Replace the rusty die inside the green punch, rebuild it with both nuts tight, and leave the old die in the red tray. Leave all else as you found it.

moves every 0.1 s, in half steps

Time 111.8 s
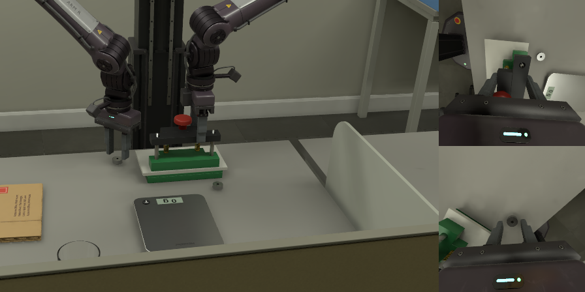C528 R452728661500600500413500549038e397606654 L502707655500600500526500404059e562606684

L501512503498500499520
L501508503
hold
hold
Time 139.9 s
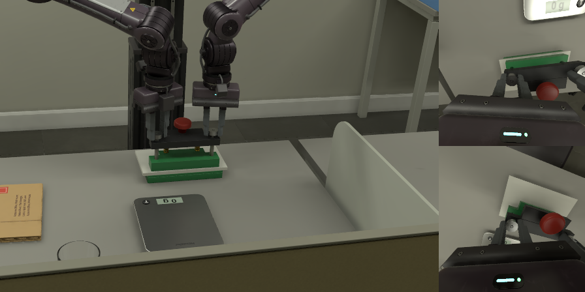C528 R478705645500600500585500552025e408613653 L512705654500600500400500506023e563588679

R499500502498616499500 L497498501500616500500e491494495
R499500502500608500500 L497498501500608500500e503510503
R499500502500566500500 L497498501500566500500
R499500502500522500500 L497498501500522500500
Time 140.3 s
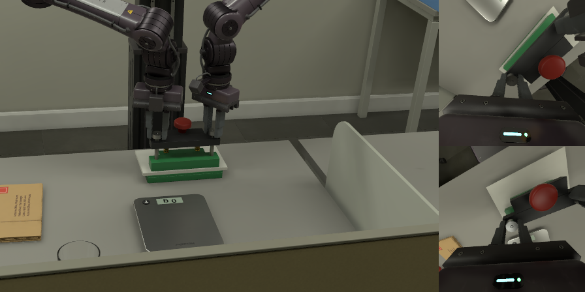C528 R478705645500600500600500492025e408617656 L512705654500600500423500563023e563588679

hold
hold
R499500502500500500510 L497498501500500500510
R499500502500500500509
hold
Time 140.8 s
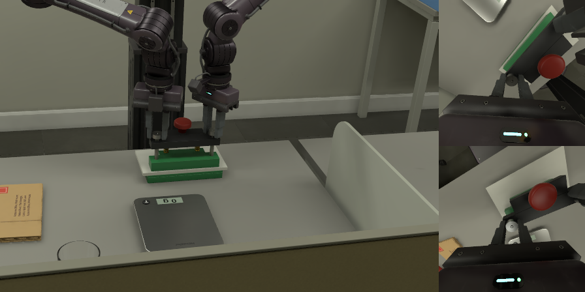C528 R478705645500600500600500491030e408617656 L511705653500600500424500564032e563588679

L499498502
R499498502500490500500 L501500503500490500500
R501498503500450500500 L501500503500450500500
R501498503498408499500 L501498504500406500500
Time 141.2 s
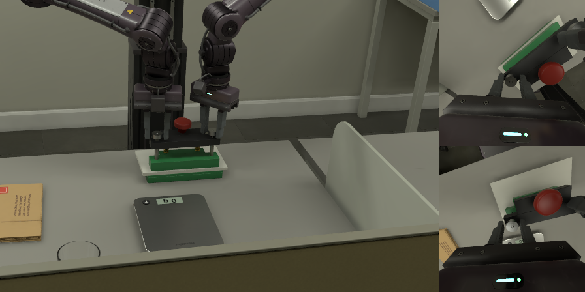C528 R478705645500600500598500518034e408616655 L511705653500600500409500542033e564589680

R501498503498388499500e508474482 L503498503500386500500
R501498503500384500500 L501500503500384500500
R500498500500384500500 L502500501500384500500
R499498502500384500500 L502498501500384500500
